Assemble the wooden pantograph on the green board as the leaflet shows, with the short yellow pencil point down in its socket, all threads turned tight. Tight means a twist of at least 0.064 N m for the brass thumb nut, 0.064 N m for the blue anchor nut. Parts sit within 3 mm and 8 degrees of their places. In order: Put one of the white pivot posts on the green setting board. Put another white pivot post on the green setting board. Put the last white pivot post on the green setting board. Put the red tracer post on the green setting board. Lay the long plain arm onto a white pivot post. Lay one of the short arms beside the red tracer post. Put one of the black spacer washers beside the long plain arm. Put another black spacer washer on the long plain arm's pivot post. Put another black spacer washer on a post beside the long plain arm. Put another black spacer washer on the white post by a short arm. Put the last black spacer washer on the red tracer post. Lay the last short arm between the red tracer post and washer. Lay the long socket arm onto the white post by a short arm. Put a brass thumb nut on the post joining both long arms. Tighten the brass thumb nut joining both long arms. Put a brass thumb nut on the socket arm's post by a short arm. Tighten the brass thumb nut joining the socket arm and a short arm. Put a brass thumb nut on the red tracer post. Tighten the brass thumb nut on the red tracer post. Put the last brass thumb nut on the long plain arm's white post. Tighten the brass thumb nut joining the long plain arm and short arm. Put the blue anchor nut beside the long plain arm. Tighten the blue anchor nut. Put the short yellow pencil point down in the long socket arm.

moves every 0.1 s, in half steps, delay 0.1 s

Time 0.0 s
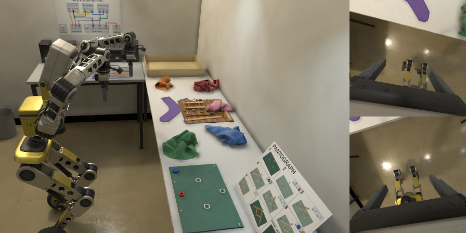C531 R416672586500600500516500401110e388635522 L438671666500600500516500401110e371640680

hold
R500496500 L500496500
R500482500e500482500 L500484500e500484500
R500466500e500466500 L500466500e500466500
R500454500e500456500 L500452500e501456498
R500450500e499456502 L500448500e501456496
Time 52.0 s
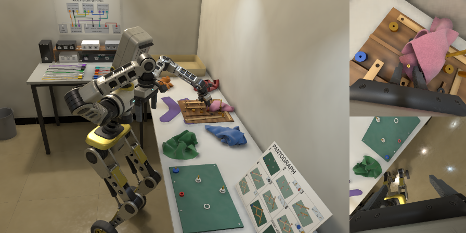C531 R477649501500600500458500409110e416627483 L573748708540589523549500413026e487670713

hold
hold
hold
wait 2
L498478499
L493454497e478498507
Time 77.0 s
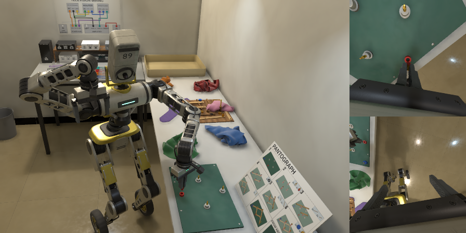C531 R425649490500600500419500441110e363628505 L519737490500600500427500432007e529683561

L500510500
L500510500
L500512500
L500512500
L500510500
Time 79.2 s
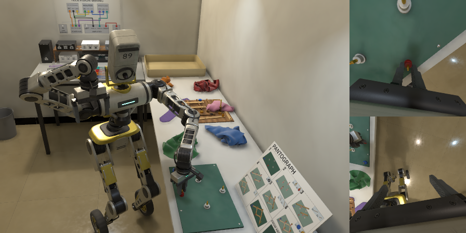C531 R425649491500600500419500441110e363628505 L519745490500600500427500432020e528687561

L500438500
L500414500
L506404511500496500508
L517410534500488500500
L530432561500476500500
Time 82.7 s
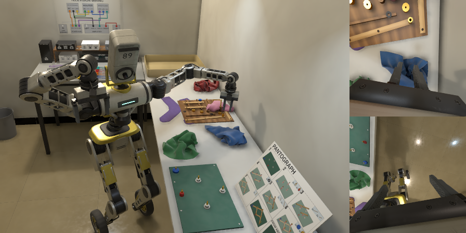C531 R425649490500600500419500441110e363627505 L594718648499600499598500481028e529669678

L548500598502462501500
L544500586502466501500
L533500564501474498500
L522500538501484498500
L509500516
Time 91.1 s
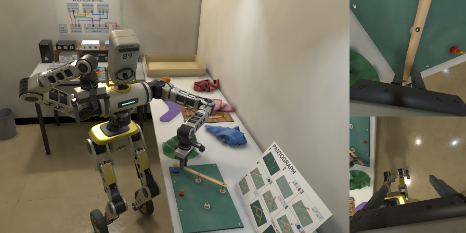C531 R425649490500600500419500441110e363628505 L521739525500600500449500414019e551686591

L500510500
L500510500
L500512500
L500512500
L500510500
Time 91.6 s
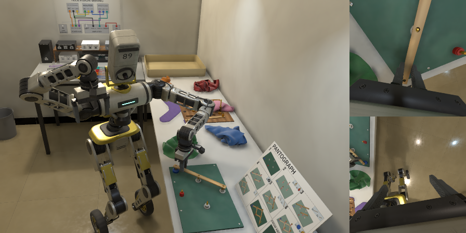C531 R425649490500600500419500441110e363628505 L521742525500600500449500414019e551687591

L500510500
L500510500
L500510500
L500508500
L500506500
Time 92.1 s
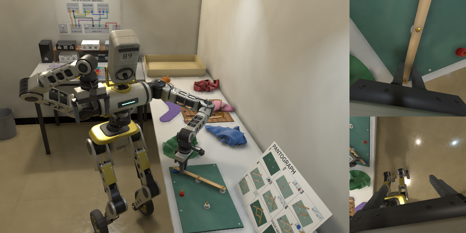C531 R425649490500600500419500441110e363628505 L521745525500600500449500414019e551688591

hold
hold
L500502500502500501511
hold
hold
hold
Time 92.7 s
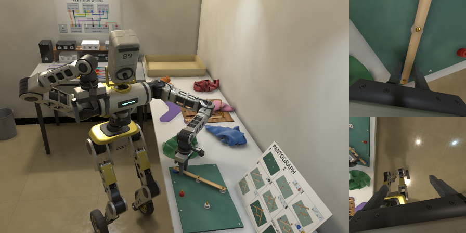C531 R425649490500600500419500441110e363628505 L521745525500600500449500414030e551688591

L500486500
L500462500
L500432500
L500408500
L509402510500492500497
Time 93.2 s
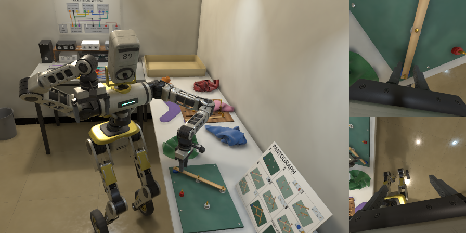C531 R425649490500600500419500441110e363628505 L521735525500600500449500414030e551683591

L523412528500478500500
L541438550499458502500
L556468566499440502500
L567490577500430500500
L571500583502426501500e518494603
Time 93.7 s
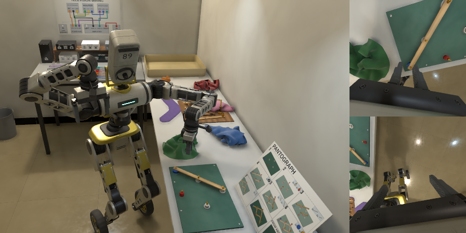C531 R425649490500600500419500441110e363628505 L529719535500600499476499403027e555677601

L570502585502424501500
L570500585502424501500
L570500585502426501500
L572500586500426500500
L572500586500426500500
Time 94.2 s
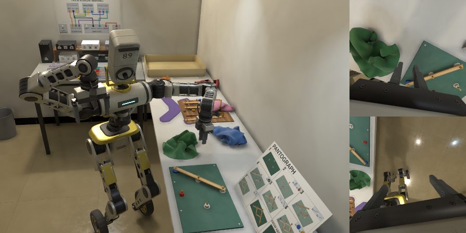C531 R425649490500600500419500441110e363627505 L548718558499600500544500410027e557676628

L571500583500426500500
L562500573502436501500
L547500557502450501500
L528500534501470498500
L512500513501488498500
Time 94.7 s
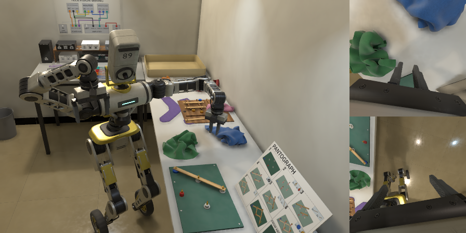C531 R425649491500600500419500441110e363627505 L564718578499600499588501452027e552675648

hold
hold
hold
B500500504
L500500500 B500500513
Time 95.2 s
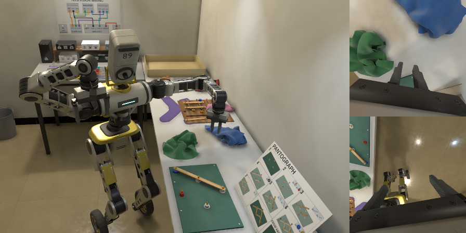C531 R425649490500600500419500441110e363627505 L566718580500600499590500457027e551675650

B500500527
R502500501 L501500503 B500500542
B500500555
R502500501 B500500564
R502500501 L499500502 B500500570
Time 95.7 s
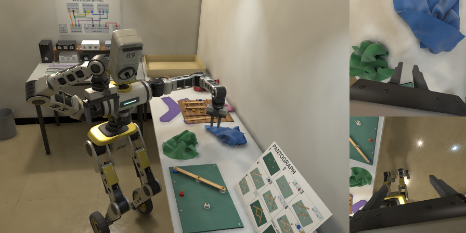C531 R441649491500600500428500430110e380627495 L567718599500600499595500470027e541675669

B500500574
L499500502500498500500 B500500575
B500500572
B500500566
B500500558
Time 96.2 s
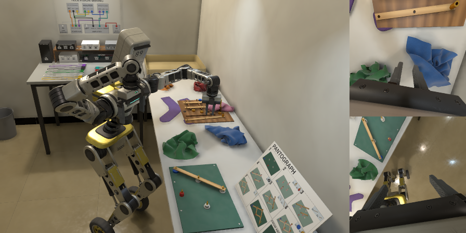C531 R469649497500600500450500414110e409627485 L561718636500600499600500497027e517675696

L501500498 B500500548
B500500535
L501500498 B500500520
R499500497 L501500498
R497500497 L501500496500502500500
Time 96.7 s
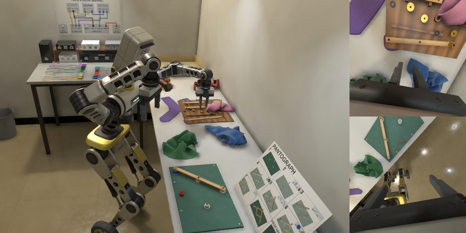C531 R482649504500600500462500408110e421627483 L555718653500600499599500511027e506675705

L501500498
hold
hold
L496500522500486500500
L491500546500468500500
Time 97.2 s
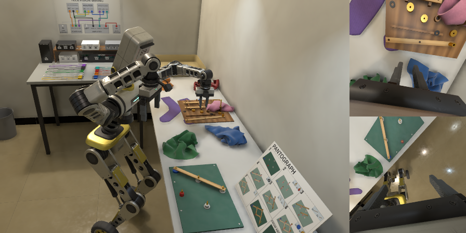C531 R481649503500600500462500408110e421627483 L555718652500600499600500509027e506675704

L485500572500450500500
L482500587500436500500
L480500597500430500500
L481500600500430500500
L481500600500430500500
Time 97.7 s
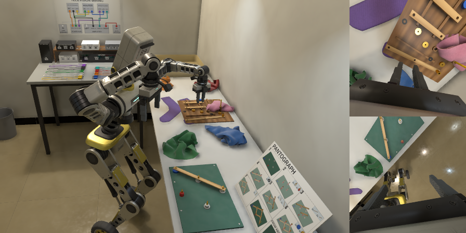C531 R481649503500600500462500408110e421628483 L551718671501600499584500554027e492673712

L479500599502430501500
L479498599502430501500e447498514
L481500600500430500500
L481500600500430500500
L480504597501432503500
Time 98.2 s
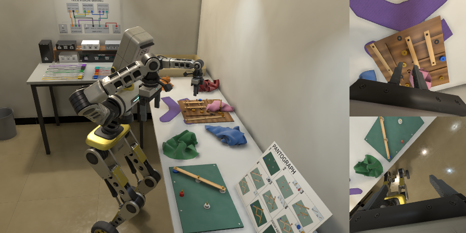C531 R481649503500600500462500408110e421627483 L545719701501600499528500596027e474671717

L482518585502438501500
L486538570502446501500
L492564544500468500500
L497584520e496504500
L497576507e502510501
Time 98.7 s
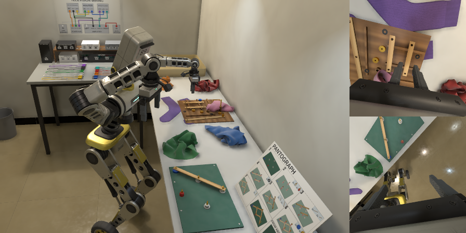C531 R481649503500600500462500408110e421627483 L541726718500600500484500599027e469670717

L499552502
L501526498
hold
hold
hold
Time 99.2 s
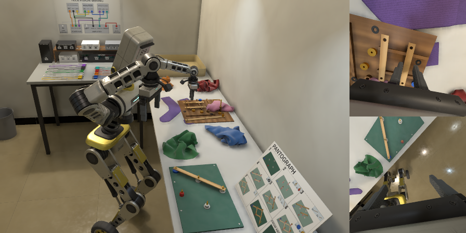C531 R481649503500600500462500408110e421627483 L541739719500600500484500599027e470671717

hold
hold
L500518500502498501500
L502534501
L502540501
L499534502
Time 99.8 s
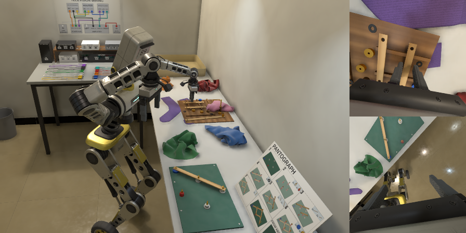C531 R481649503500600500462500408110e421627483 L541743719500600500483499599027e471671717

L499522502
L500510500
hold
hold
L500500500501500498473
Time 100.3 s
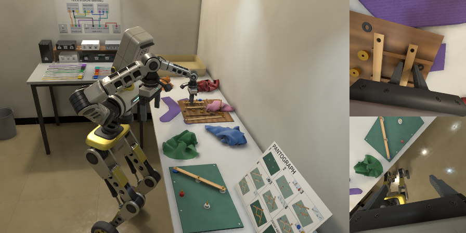C531 R481649503500600500462500408110e421627483 L541747719500600501483499599027e472671717

hold
L500500500500500500500
hold
hold
hold
L500478500
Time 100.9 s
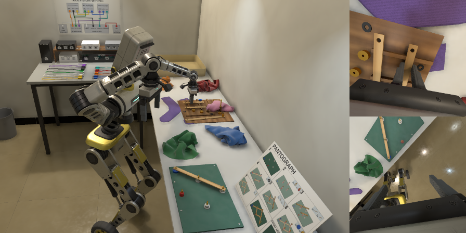C531 R481649503500600500462500408110e421627483 L541747719500600501483499599019e472671717

L500452500
L500424500
L500406500e487500501
L501396498e496502500
L501396492e504500500
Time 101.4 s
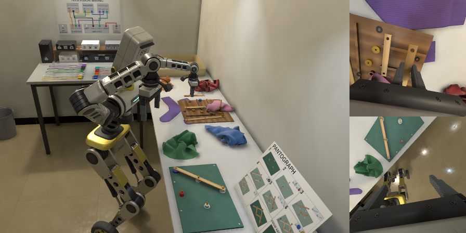C531 R481649503500600500462500408110e421627483 L541730719500600501483499599019e469670717

L504402474e513500499
L510412452
L515434428
L518460408499498502500
L520482398497496501500
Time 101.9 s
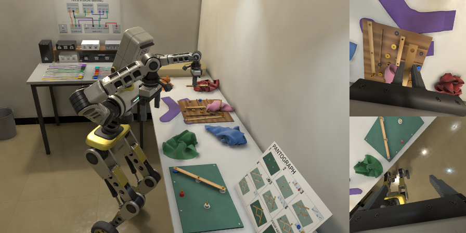C531 R481649503500600500462500408110e421627483 L544707707500600501483499599019e473670717

L521494395
L521498395500498500500
L519500396500498500500
L519500396
L520502396498498499500
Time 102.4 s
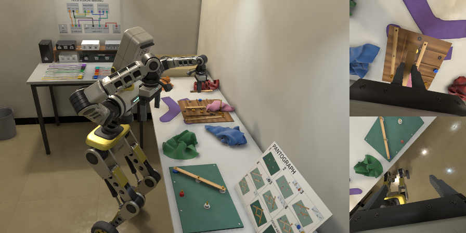C531 R481649503500600500462500408110e421628483 L549706679500600501480499598019e488672714

L520500396
L518500402498498499500
L515500422
L512500447500498500500
L506500472e520498486
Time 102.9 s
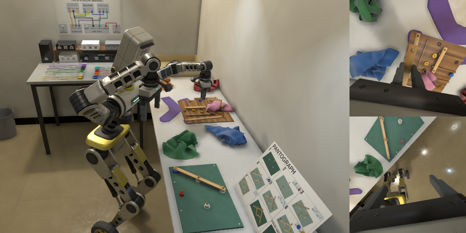C531 R481649503500600500462500408110e421628483 L554706654500600500478500598019e508675703

Le505496498
L500500500498500499500
hold
hold
B500500499
B500500494
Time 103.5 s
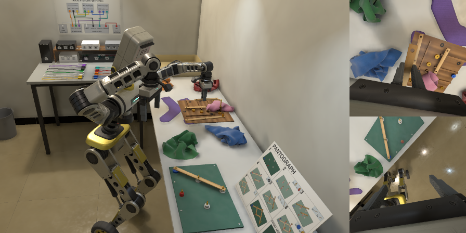C531 R481649503500600500462500408110e421627483 L555706653500600500478501598019e508675703

B500500484
B500500473
L499500497 B500500462
R498500499 B500500452
L501500498 B500500443
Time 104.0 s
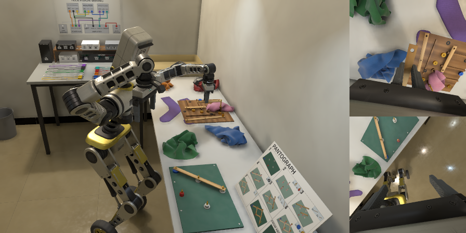C531 R474649500500600500455500411110e412627484 L558706644500600499485501599019e516675697

R498500499 L501500498 B500500435
L501500498 B500500429
R498500499 B500500424
B500500421
B500500420
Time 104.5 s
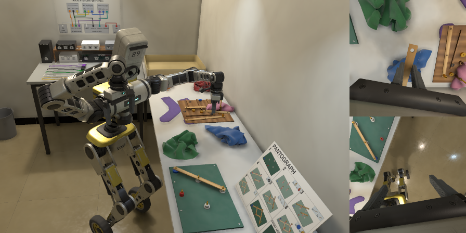C531 R446649491500600500432500426110e379627495 L566706607500600500513500599019e542675666

B500500421
B500500423
B500500427
B500500433
B500500440
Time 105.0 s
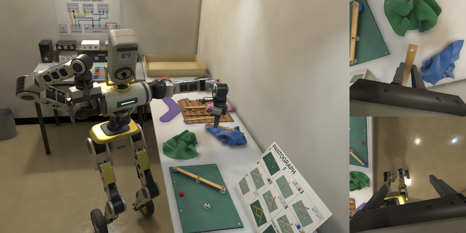C531 R415649491500600500414500448110e353628513 L564706568500600500540500592019e557675633

B500500448
B500500457
B500500467
R503500499 B500500478
L501500503 B500500490
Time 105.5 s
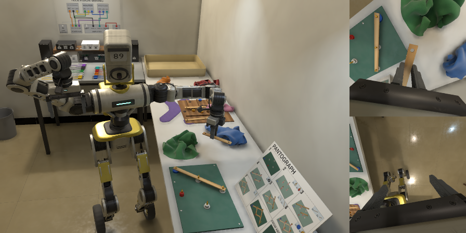C531 R399649495500600500407500462110e342627524 L557706548500600500554500584019e561675616

R503500499
L501500503
hold
hold
L490500477
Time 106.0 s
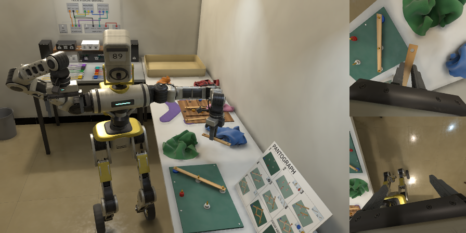C531 R398649495500600500407500464110e341627525 L557706546500600499556501583019e561675614

L477500453500498500500
L466500427
L458500409500498500500e497500402
L453500400500498500500e491484400
Re500498500 L453500399e482476403
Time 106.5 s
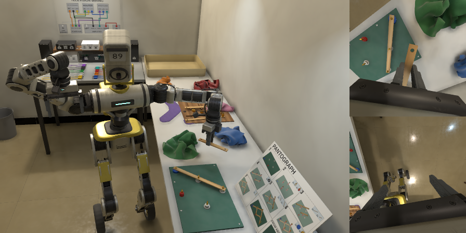C531 R398649496500600500407500464110e341627525 L550706532500600500555500584019e561676598

L454500401498496499500e475474405
L454500401e467476406
L453498399498498499500e458480403
L453502399500498500500e449488403
L456516402500496500500
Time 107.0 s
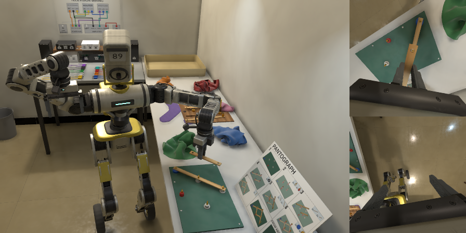C531 R398649496500600500407500464110e341627526 L537706502500600500552500585019e551669567

L459536411498496499500
L468566432
L480590456
L493606480
L500606496
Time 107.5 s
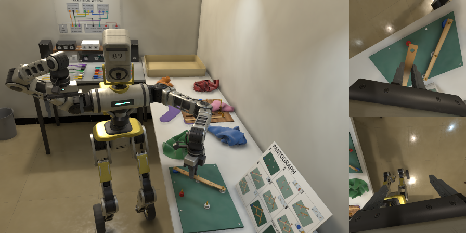C531 R398649495500600500407500464110e341627525 L529718484500600500551500586019e542673554

L502586501
L500560500
L500530500
hold
hold
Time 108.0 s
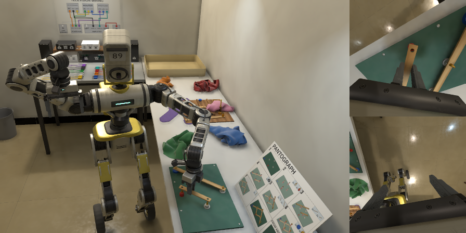C531 R398649495500600500407500464110e341627525 L529738483500600500551500586019e541682555

hold
L500500500
hold
L501504503
L501508503502500501500
L501510503
L500510500
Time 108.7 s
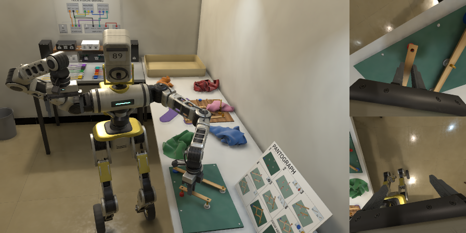C531 R398649495500600500407500464110e341627525 L529739484500600500551500586019e541683555

L500512500
L500512500
L500510500
L500510500
L500510500
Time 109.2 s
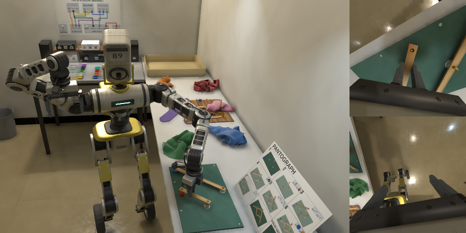C531 R398649495500600500407500464110e341627525 L529742484500600501551500586019e541684555

L500510500
L500510500
L500510500
L500510500
L498508499
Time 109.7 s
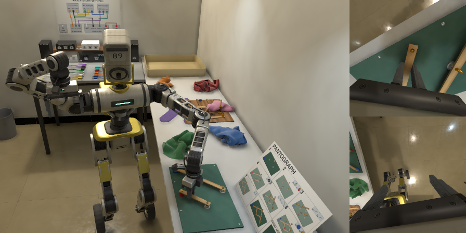C531 R398649495500600500407500464110e341627525 L529744484500600501551500586019e541685555

L498506499
hold
hold
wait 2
L500502500500500500511
hold
